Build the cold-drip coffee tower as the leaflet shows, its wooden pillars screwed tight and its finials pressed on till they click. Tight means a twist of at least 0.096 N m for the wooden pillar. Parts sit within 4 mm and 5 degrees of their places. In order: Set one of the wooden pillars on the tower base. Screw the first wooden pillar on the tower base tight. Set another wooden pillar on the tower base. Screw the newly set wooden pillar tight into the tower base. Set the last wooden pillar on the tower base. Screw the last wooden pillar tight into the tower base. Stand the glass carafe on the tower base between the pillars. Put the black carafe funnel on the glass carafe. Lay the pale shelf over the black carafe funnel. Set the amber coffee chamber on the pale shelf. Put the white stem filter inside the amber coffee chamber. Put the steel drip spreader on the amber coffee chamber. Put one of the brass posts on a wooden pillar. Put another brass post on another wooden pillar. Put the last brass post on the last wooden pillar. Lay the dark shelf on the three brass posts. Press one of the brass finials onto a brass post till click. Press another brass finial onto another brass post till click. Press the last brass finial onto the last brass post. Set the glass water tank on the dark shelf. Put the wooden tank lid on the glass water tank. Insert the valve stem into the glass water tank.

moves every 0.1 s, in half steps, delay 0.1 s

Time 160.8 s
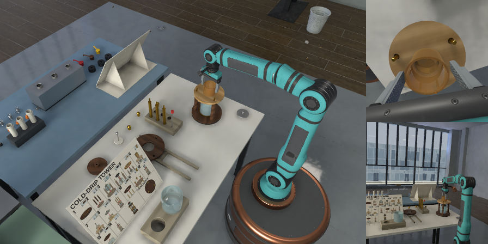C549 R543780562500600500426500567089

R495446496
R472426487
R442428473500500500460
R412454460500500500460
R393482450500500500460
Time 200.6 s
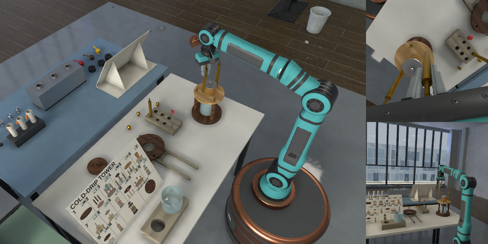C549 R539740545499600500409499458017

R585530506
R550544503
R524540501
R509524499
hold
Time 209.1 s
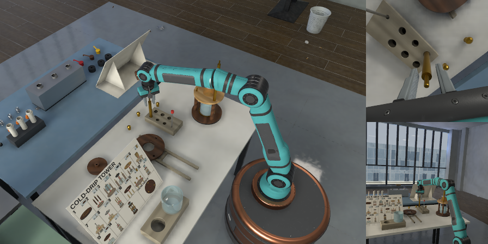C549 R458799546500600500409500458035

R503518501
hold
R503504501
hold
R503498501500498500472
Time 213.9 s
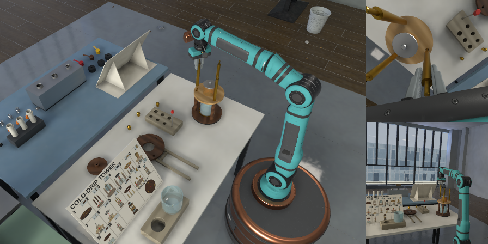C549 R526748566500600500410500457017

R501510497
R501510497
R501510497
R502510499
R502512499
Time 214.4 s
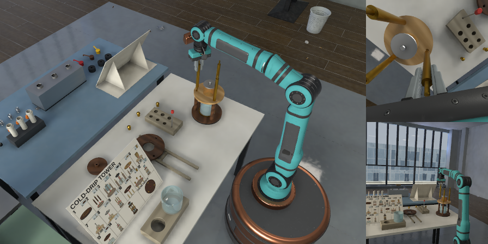C549 R526750566500600500409500458017

R502512499
R501512497
R501510497
R501510497
R502510499
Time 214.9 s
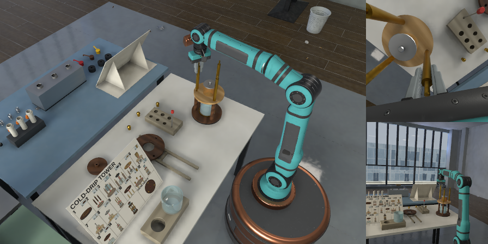C549 R525754566500600500409500458017

R502510499
R502510499
R502510499
R502512499
R502512499
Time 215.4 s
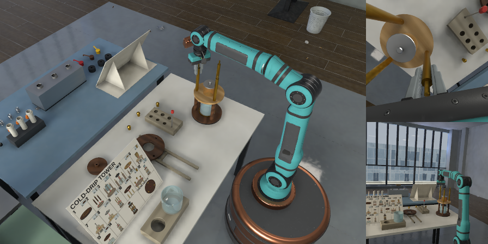C549 R525757566500600500409500458017

R502508499
hold
R502496499
hold
hold
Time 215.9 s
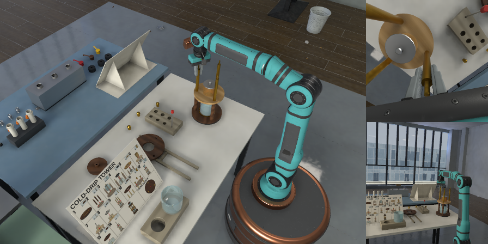C549 R525758566500600500409500458017

hold
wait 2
R501498497500500500515
hold
hold
R502498499
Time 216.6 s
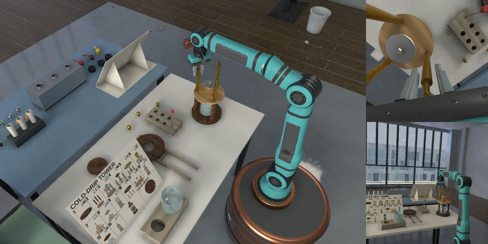C549 R525758566500600500409500458032

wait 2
R502472499
R502442499
R501404497
R496388491
R474404464
R450440435500500500540
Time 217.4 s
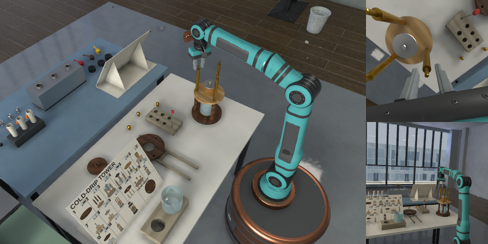C549 R525742565500600500409500458032

R430488412500500500540
R425524403500500500533
R425550403
R426562405
R427568407
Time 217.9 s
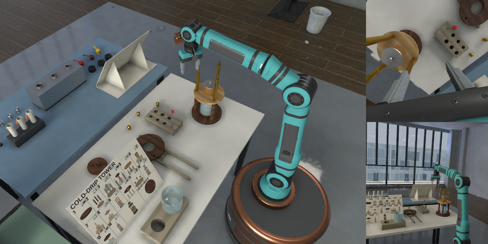C549 R510743546500600501409500458073

R429572410
R432574411
R433576412
R433580412
R434582417
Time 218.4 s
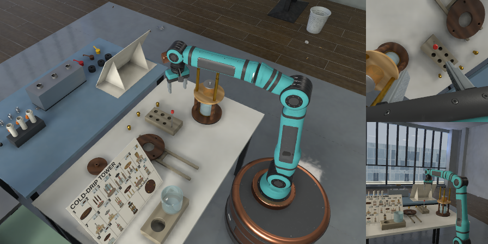C549 R494759527500600501409501458073

R438586419
R440588422
R442596426
R445600431
R452608438
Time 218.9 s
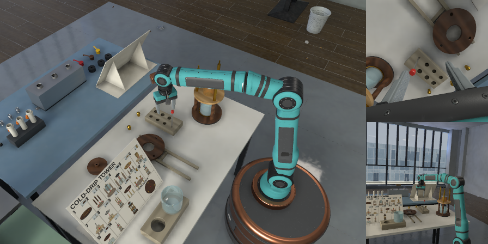C549 R480779509500600501409501458073

R458610446
R469608460
R480600473
R490578485
R497554492
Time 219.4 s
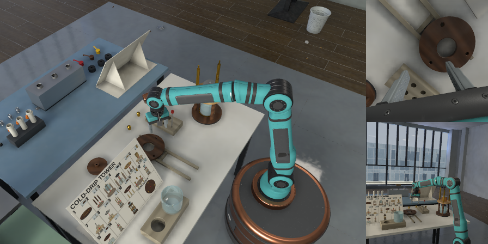C549 R472803500500600500409500458073

R501526497
hold
hold
hold
hold
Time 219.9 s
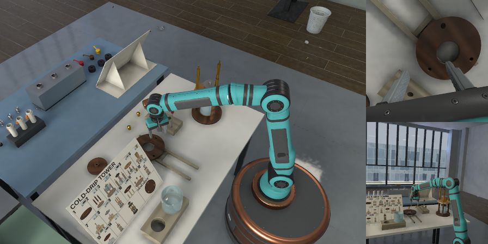C549 R471809499500600500409500458073

hold
hold
R502496503
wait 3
R502516499
R503538498500498500500
R504564499
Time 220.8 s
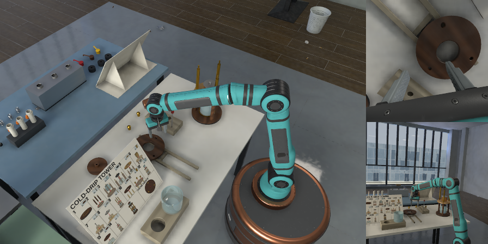C549 R471810499500600500409500458073

R503574501
R503572501
R502560499
R504542499
R503528501
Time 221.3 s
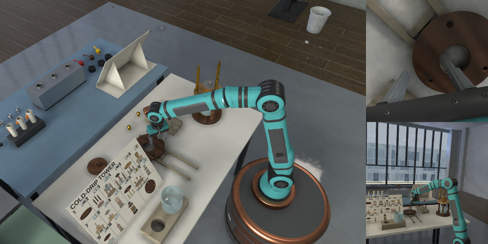C549 R472825499500600500410500457073

R503522501
R501518502
hold
R503504501
hold
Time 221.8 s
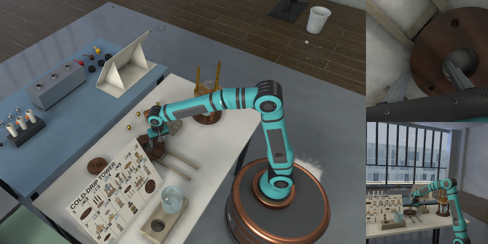C549 R472830499500600500410500457073

R502498499500500500472
hold
hold
hold
R503496501
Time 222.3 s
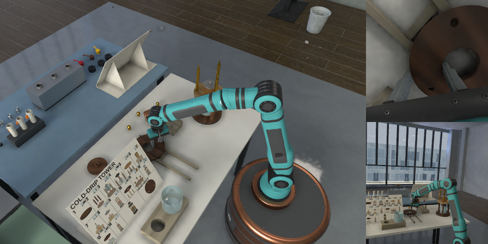C549 R472830499500600500410500457058

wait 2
R503470501
R503440501
R503402501
R503378501498502501500
R501362502
R504360502500504500500
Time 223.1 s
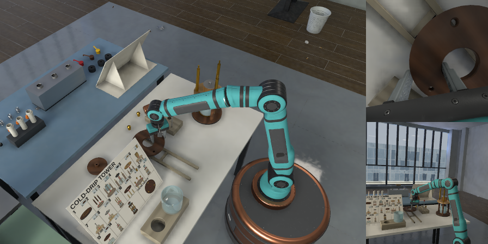C549 R472814499500600500410500457058

R508360505
R514362510
R523364516498502501500
R532366524498504501500
R542370532
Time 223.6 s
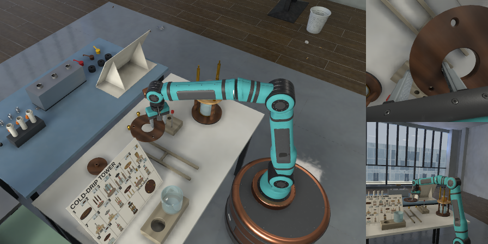C549 R474784501500600500409500459058

R552378540
R562386548500502500500
R571394554
R579404563500504500500
R585414569
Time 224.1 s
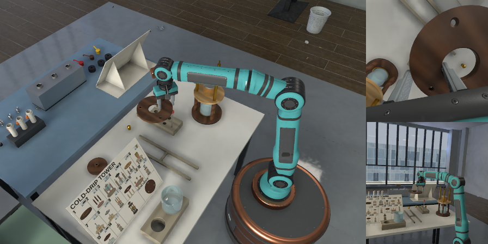C549 R486758511500600500408500461058

R593426573500504500500
R598436577
R602446579
R603454581503502501500
R606460581502504499500
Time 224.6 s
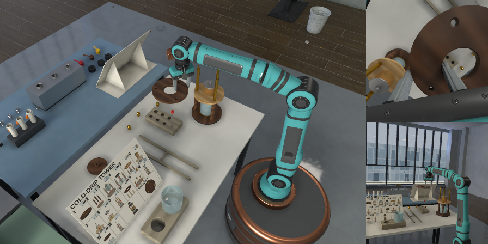C549 R507744527500600499407500463058

R607462583
R607464583500504500500
R605466584
R605468584
R607470583502502499500
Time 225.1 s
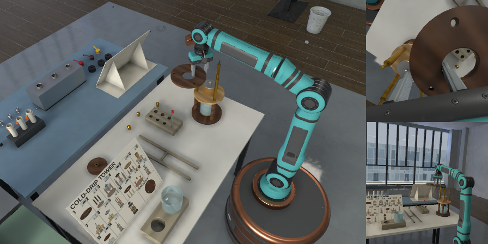C549 R530736545500600499406499465058

R607474583
R606480581502504499500
R598494577
R587510567
R558524546
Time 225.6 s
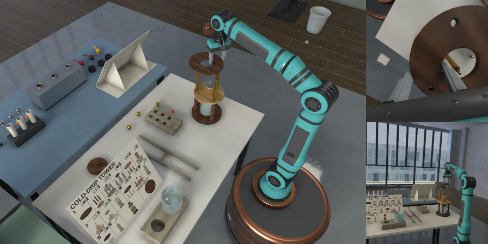C549 R552732563500600500406500467058

R532530524
R510524508
hold
R502500499
hold
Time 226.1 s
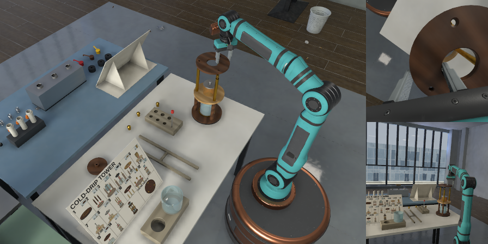C549 R558737568501600500406501467058

hold
hold
hold
R499498496
hold
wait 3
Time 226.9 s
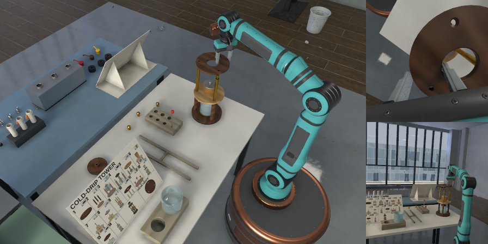C549 R558737568501600500406501467058

R502500499
R502504499
R502508496501502502500
R502510496
R502510496
R502508499
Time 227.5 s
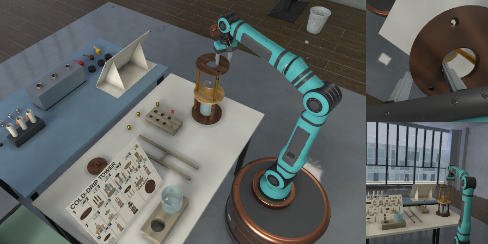C549 R558740567500600501405500468058

R502508499
R501510497501502502500
R501510497
R501510497
R502508499
